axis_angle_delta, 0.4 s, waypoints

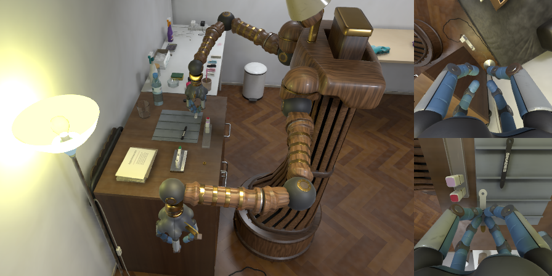R 579 -104 956, 0 0 -100, 73 -68 0, 12, tips 0 -15 177, 16 1 177, 1 16 177, -15 -1 177. L 502 780 1019, 0 0 -100, -17 99 0, 33, tips 0 26 179, 26 0 179, 0 -26 178, -27 0 179. Base. Camera 311 1361 2062, 10 -74 -67, -99 -14 0

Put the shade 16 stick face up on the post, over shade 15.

right position: 2.0 14.3 0.3; rotation: -0.09 0.67 0.73 0.7; gripper: 0.0; thumb: 0.0 0.1 -0.1; index: -0.5 -0.1 -0.3; middle: -0.1 -0.4 -0.3; ring: 0.5 0.1 -0.3
left position: 0.1 0.0 -0.1; rotation: -0.78 0.61 -0.10 0.1; gripper: 3.2; thumb: 0.0 0.0 0.0; index: 0.0 0.0 0.0; middle: 0.0 0.0 0.0; ring: 0.0 0.0 0.0
base: 0.0 0.0 0.0
